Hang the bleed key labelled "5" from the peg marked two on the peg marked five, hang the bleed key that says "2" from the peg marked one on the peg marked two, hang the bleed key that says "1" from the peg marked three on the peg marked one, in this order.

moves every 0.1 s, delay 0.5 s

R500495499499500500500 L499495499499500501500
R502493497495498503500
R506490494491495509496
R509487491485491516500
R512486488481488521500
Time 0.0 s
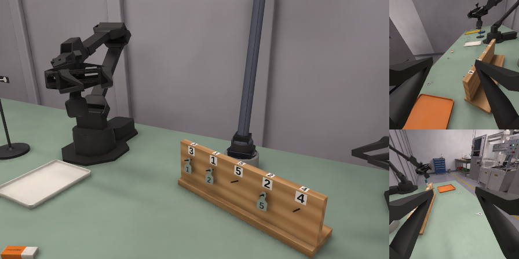C521 R451543413568508427427496432066 L568559359401508513515535593066

R514488485477486525500
R517490482474484527495
R520491480471481529500
R523492478468479531500
R524494475465477532500
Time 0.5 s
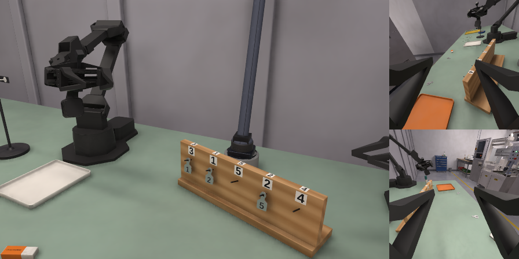C521 R452543411571510430432482429062 L568559359401508513515535593066

R526495473461475532496
R527498472458473532500
R529501472456471532500
R531504472454468530500
R533506472452466529496
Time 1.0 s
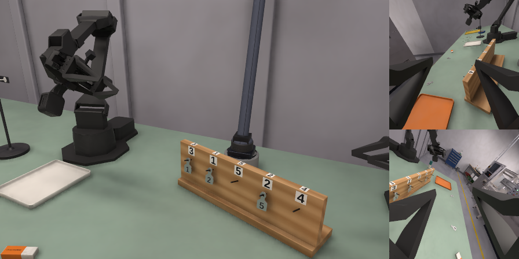C521 R459542404581517443466434433057 L568559359401508513515535593066

R535509472450464527500
R536511473449462525500
R538514474449461522500
R539516476449460519496
R540518477450459517500
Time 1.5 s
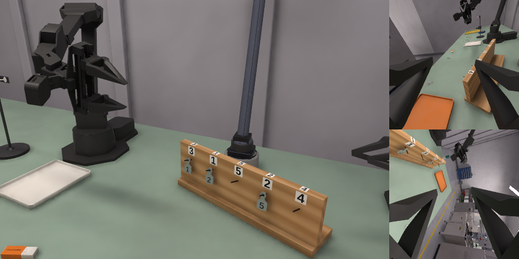C521 R471545393590529467527404489049 L568559359401508513515535593066

R541520479450458514500
R541521481452457512500
R540523484454457509495
R539523487457458507500
R537522490459459505500
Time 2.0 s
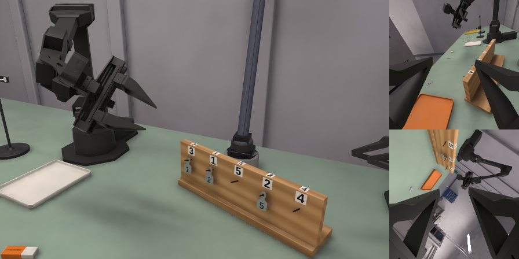C521 R485554383590543491537437568045 L568559359401508513515535593066

R535521492462461503500
R533520494465463501496
R530518495468465500500
R527516497471468499500
R524513498475472499500
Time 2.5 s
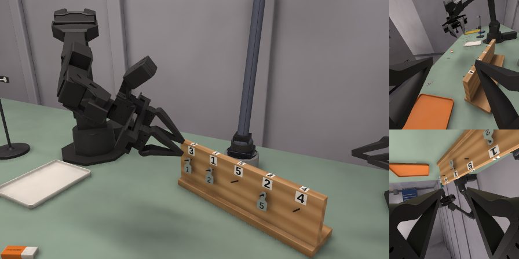C521 R499566377582556512489494599040 L568559359401508513515535593066

R521509498479476498500
R516503498485482498500
R510497498490489498497
R505493498494495499497
hold
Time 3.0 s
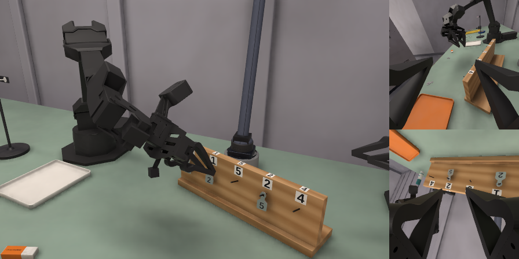C521 R510578376573564524445532577036 L568559359401508513515535593066

hold
R504489498497499498500
hold
hold
R505489499
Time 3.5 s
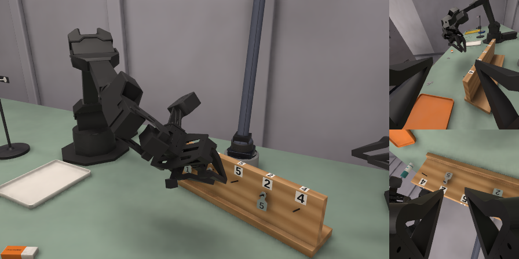C521 R513581376569567528435540564033 L568559359401508513515535593066

R509491496499499499500
R517493494500499500500
R532499497502499501500
R547504502502499501500
R555508509502498501500
R555508514501498500500
R541503511
R525496505
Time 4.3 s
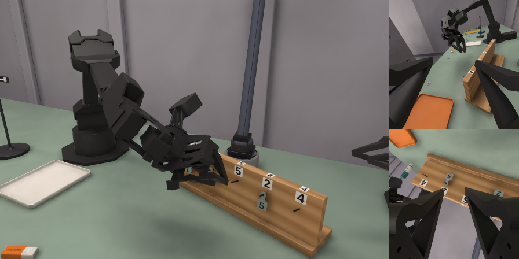C521 R514582375568567528434540564033 L568559359401508513515535593066

hold
hold
R503488496
hold
R503489497
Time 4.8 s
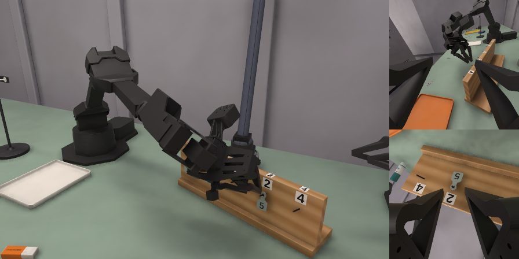C521 R532588378565568533432534565033 L568559359401508513515535593066

R506493500
R509497504498500498497
R511500506
R511501508499499499495
R510499507
R508497504499499498500
hold
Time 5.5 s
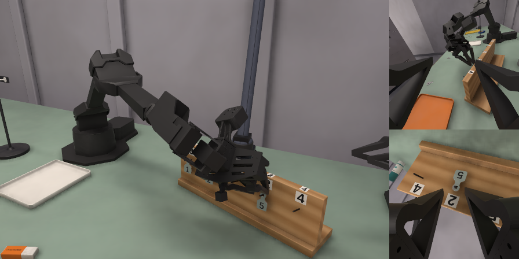C521 R534589378566568532432534565033 L568559359401508513515535593066

hold
hold
R503491501499500498483
hold
hold
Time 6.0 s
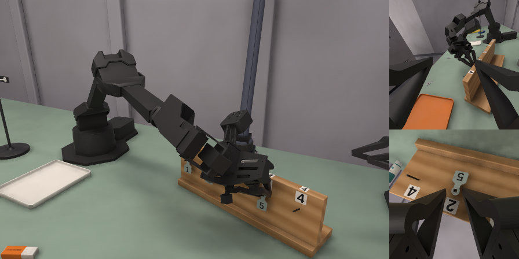C521 R536592380565568532432534565025 L568559359401508513515535593066

R504489500
hold
hold
R501481498498500497490
R499475496497501497500
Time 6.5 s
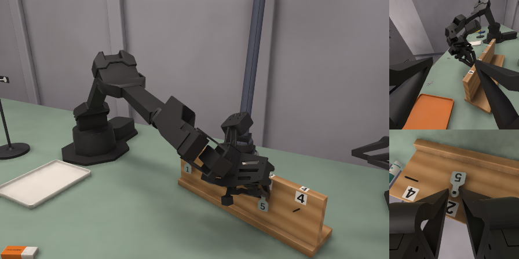C521 R537593380565568533432534565013 L568559359401508513515535593066

R497478492
R494483489498501498500
R490483485
R488483483
R488484484
R491485487
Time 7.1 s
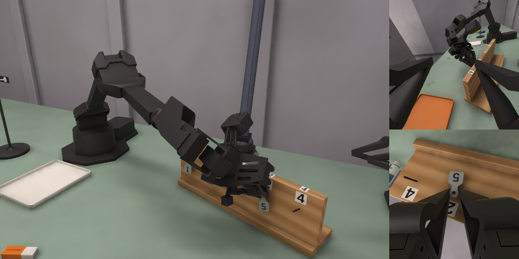C521 R537593381565568533432534565012 L568559359401508513515535593066

R495486491
hold
hold
hold
R493480501495500498500
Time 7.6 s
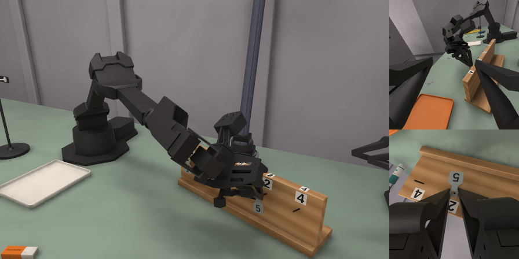C521 R533591377566568533432534565012 L568559359401508513515535593066

R485474507494500499500
R475472517493500499500
R471469525492501499500
R474475529493500499500
R482480529494500500500
R491483522
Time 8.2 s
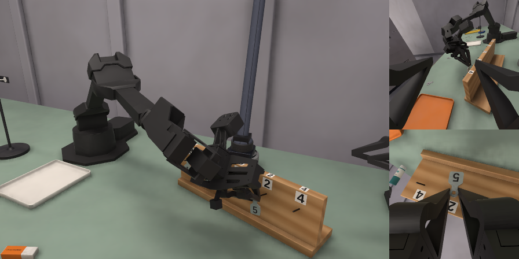C521 R531592377565568533432533565012 L568559359401508513515535593066

R498483514
R503483508496499498500
R504483505
hold
hold
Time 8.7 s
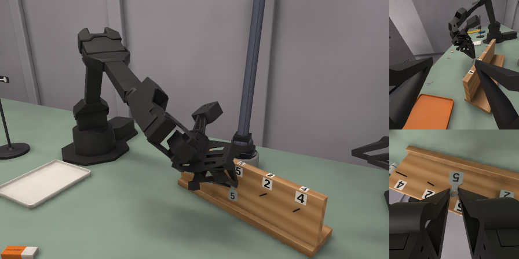C521 R521589386563572530431535563012 L568559359401508513515535593066

hold
hold
R505482502
R506483503
R506483504
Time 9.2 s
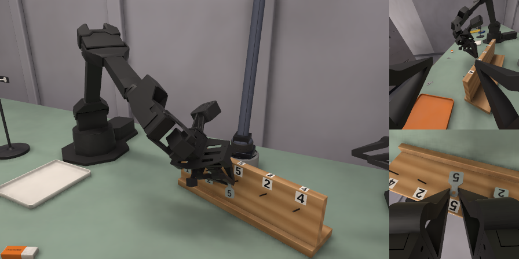C521 R521590389562572529431534563012 L568559359401508513515535593066

R506483504
R505482503
hold
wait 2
R502480499496500496500
R500480498
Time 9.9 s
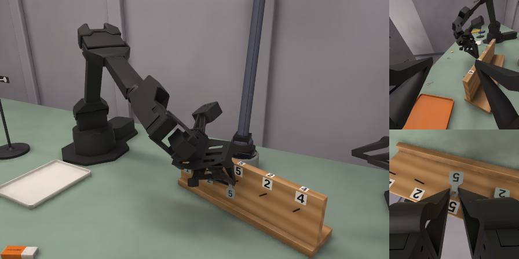C521 R521591390562573529430534563012 L568559359401508513515535593066

R499480497
R499480496497501497500
hold
hold
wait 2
R503481500497500497500
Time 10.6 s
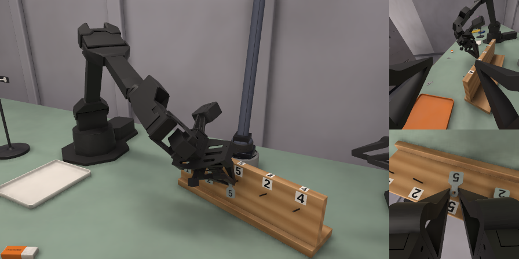C521 R521591391562572529430535563012 L568559359401508513515535593066

R504482502
R506482503
R507482504
R509482505
R510483506
R510483506
R510483506
hold
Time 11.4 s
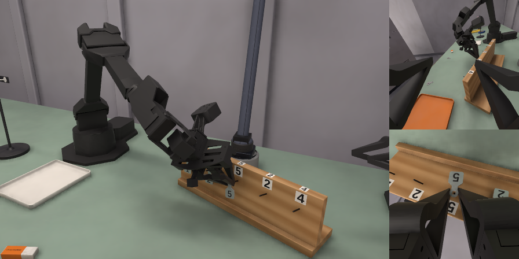C521 R521591391563572529431535563012 L568559359401508513515535593066

hold
hold
hold
R504481500497500497511
hold
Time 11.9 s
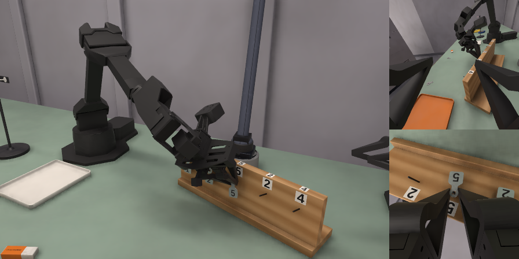C521 R523592393563572529430535562012 L568559359401508513515535593066

hold
hold
R503481499497500497511
R500481495
R496481490
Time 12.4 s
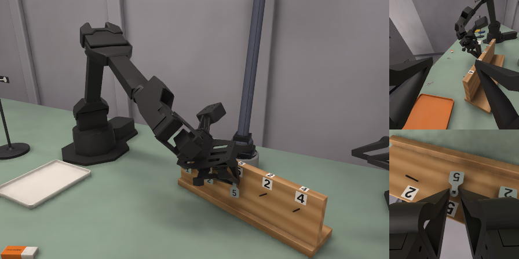C521 R524592393563572529430535562018 L568559359401508513515535593066

R493482485
R489483482497501497500
R484480486
R480477495498501497500
R476475506499500496500
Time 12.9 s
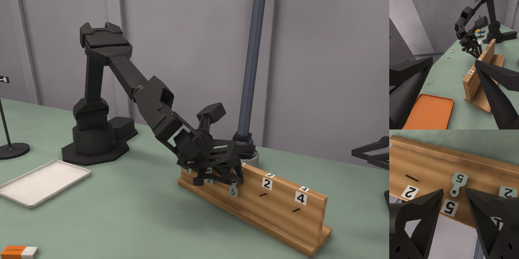C521 R524592393563572529430535562034 L568559359401508513515535593066

R473473516500500495500
R473476524501501494500
R475480528502501495500
R484485530501500495500
R493488528500500496500
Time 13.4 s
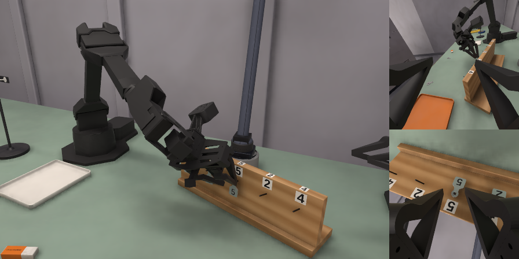C521 R519591390563572529431535563034 L568559359401508513515535593066

R500489521
R504489513
R505487507
hold
R503486501
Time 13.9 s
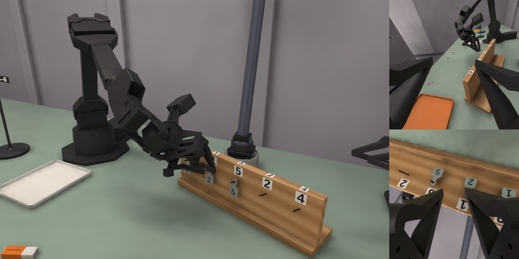C521 R508588400566568533432535564034 L568559359401508513515535593066

hold
R503488501
R506494503498499498500
R509501506499499498496
R511504507
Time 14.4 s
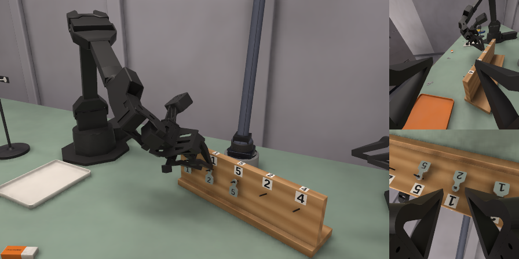C521 R508588404566567533432534565034 L568559359401508513515535593066

R510505506500500499495
R509503504500500499500
R507500503
hold
hold
hold
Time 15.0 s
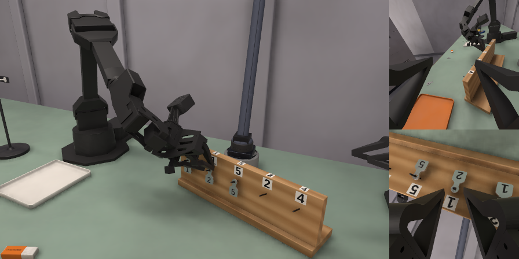C521 R510590406566567533432535565026 L568559359401508513515535593066

R503496501499500499483
hold
R503496501
hold
hold
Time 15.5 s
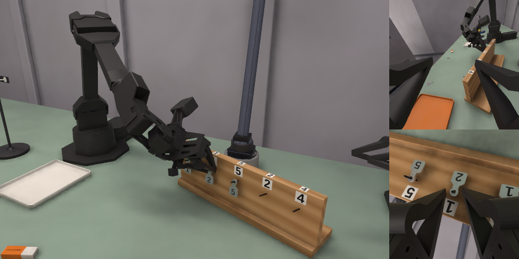C521 R511592407566567533432534565025 L568559359401508513515535593066

hold
R502491497498500498495
R501488494
R499489491
R496489488
R492489485
R490489484
R491489485
R493489487
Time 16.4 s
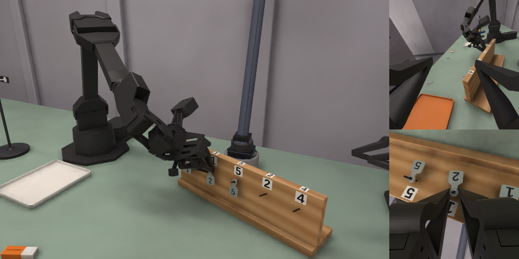C521 R511592407566567534432534565012 L568559359401508513515535593066

R496490490
hold
hold
hold
R507491490
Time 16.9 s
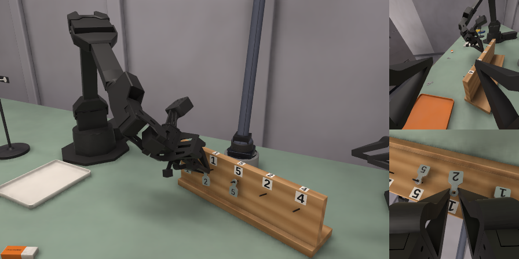C521 R508591403566567533432535565012 L568559359401508513515535593066

R513490485498500499500
R523490474497500500500
R532490465
R541491457496499500500
R546490453496499500500
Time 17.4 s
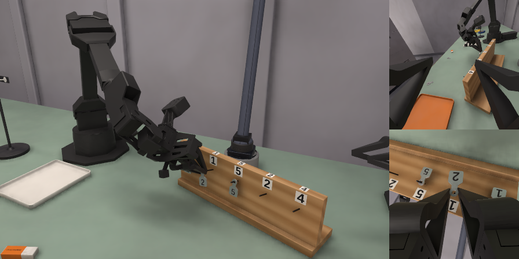C521 R507590402566567533432535565012 L568559359401508513515535593066

R548490453
R547488456496500500500
R541488466
R533487477495499499500
R523482489495499498500
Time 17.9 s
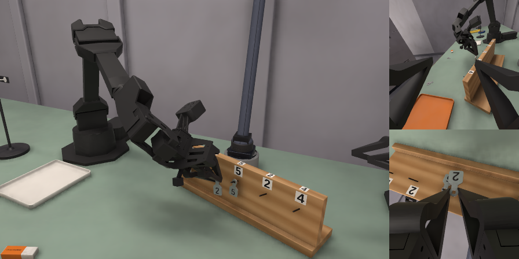C521 R518590389565569532432534565012 L568559359401508513515535593066

R516477497495499498500
R510477501
R507481502
hold
hold
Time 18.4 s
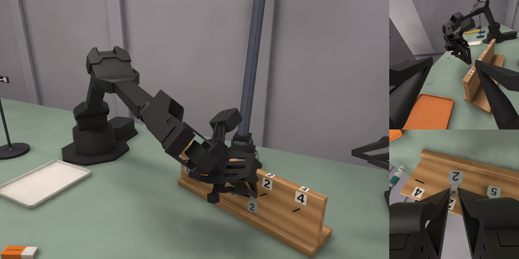C521 R531590377564571530432534564012 L568559359401508513515535593066

hold
R504482502496500497500
R505482504496500496500
R505483505
R506479504
hold
R504476501496499496500
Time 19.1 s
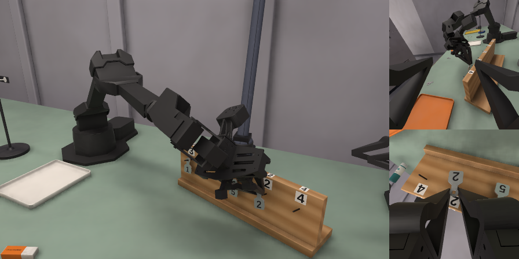C521 R533588377564571530431535563012 L568559359401508513515535593066

R504476501
hold
hold
R503480500497500497500
R502483499
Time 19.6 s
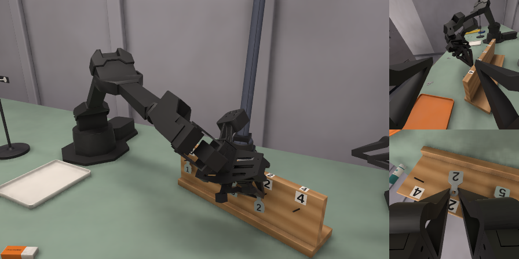C521 R534591378564571529431535564012 L568559359401508513515535593066

R502484499
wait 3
R504477501
R505474503497500496500
R506473503
R507473504
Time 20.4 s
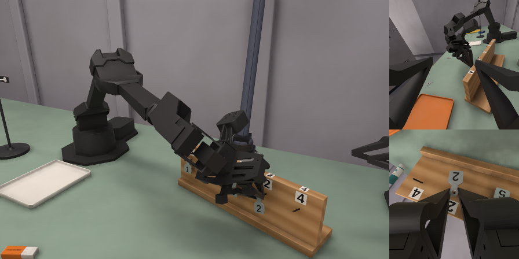C521 R534591378564571529431536563012 L568559359401508513515535593066

R509474505
R510476506
R511477507
R511477507
hold
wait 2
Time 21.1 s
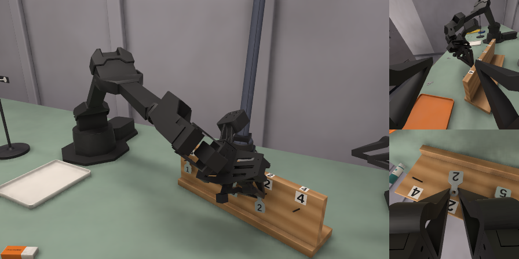C521 R534591379564571529432536563012 L568559359401508513515535593066

hold
R504474500496501497511
hold
hold
R503475501497500497500
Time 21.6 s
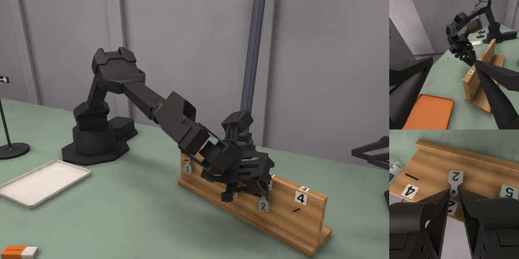C521 R537592381564571530431536563012 L568559359401508513515535593066

R503477500497500497511
R500481497498500498500
R496485492
R492485488
R488482484498501498500
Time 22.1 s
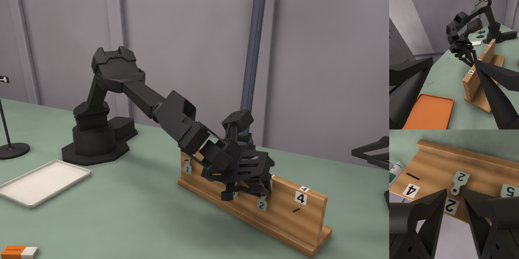C521 R537592381564571529432536563023 L568559359401508513515535593066

R482477489498501497500
R476471498
R469470513499500497500
R462467527500499496500
R454472540502499497500
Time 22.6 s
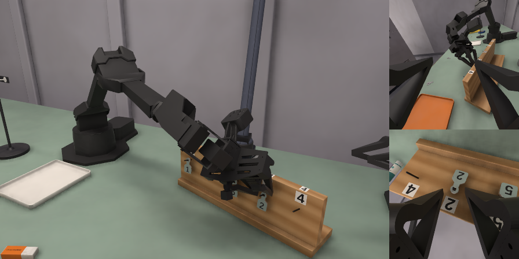C521 R536591380564571530431536563034 L568559359401508513515535593066

R447479548504500497500
R443483554505500498500
R442486556506500498500
R447487556506500498500
R454488554505500498500
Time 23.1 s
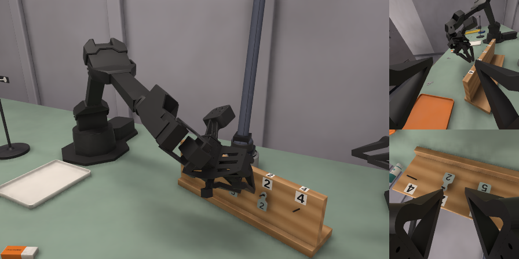C521 R524588384564570532431534564034 L568559359401508513515535593066

R467489547503500498500
R479491538502500498500
R491492525500500498500
hold
R501492505
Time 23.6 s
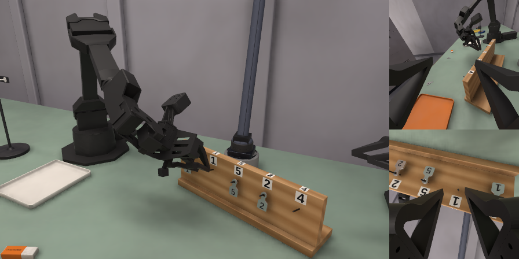C521 R502587405563567540430527566034 L568559359401508513515535593066

hold
hold
hold
R507497503498499498500
R510503505499500499496
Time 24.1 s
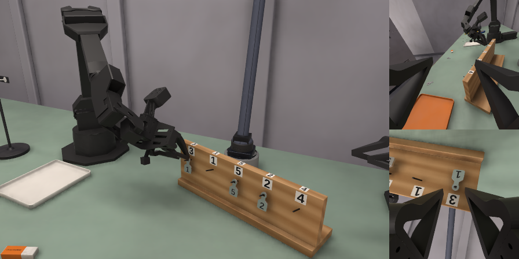C521 R494588417563565543430524567034 L568559359401508513515535593066

R513506506
R513507506500500499492
R510504505
R507502503
R505500502
hold
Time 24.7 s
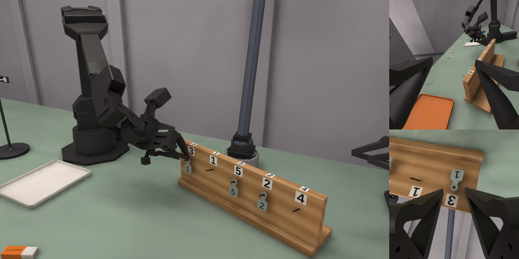C521 R496589418563565542430525567030 L568559359401508513515535593066

hold
R503497501500499499483
hold
hold
R503496500
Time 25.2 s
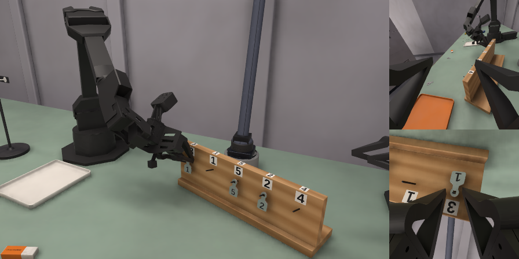C521 R498591419563565542430524567025 L568559359401508513515535593066

hold
hold
R502495496498500498500
R501494492498500498490
R499493489
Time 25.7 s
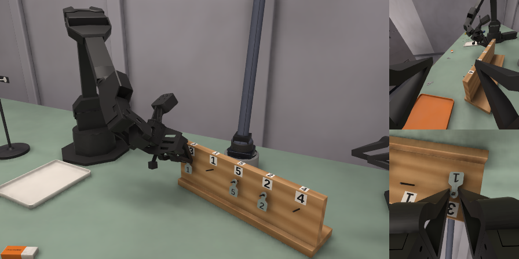C521 R498592419563565543430524567012 L568559359401508513515535593066

R496492486
R492491483
R489490481
R489490482
R490491483
R495492488498501499500
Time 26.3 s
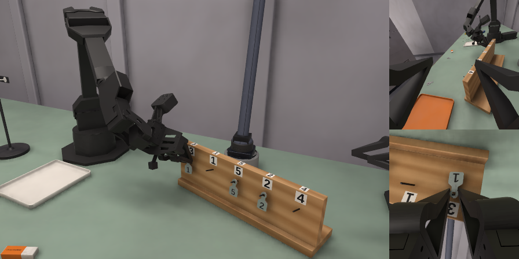C521 R498592419563564544430524567012 L568559359401508513515535593066

hold
R501493495
hold
R502493494
R508493488497501500500
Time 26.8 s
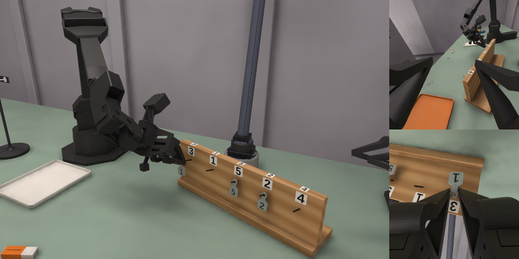C521 R494590414563564543430524567012 L568559359401508513515535593066

R516493480496502500500
R527493471494503501500
R536493466494503501500
R538493469494502502500
R534494476494502501500
R525494484
R516493491
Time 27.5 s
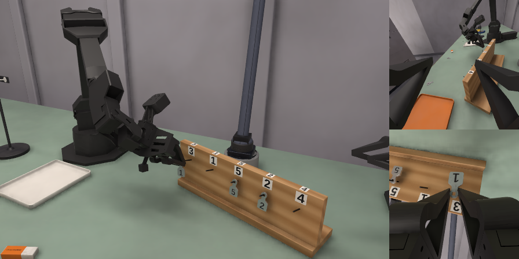C521 R495590412563565542431524568012 L568559359401508513515535593066

R510492494497501499500
R507492496
R507492497
hold
hold
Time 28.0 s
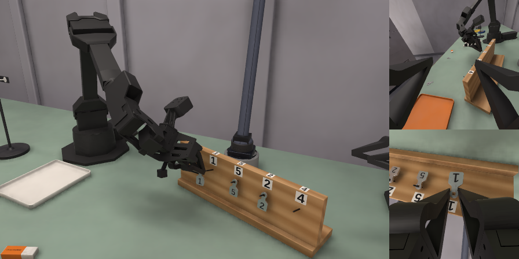C521 R507591402562570536432525569012 L568559359401508513515535593066

hold
R505489501497500498500
R505487504
R505486505
R504485506497499497500
